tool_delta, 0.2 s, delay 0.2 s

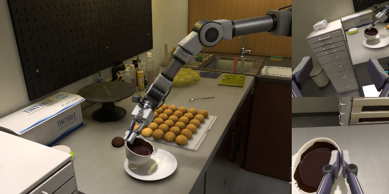R -82 514 863, -48 52 -70, -84 -5 54, 5. L 267 360 426, -87 9 48, 48 33 81, 96. Camera 628, -2 38 93, 100 4 0

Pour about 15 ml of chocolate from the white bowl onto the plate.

R503508502496503495496 L500500500500500500500
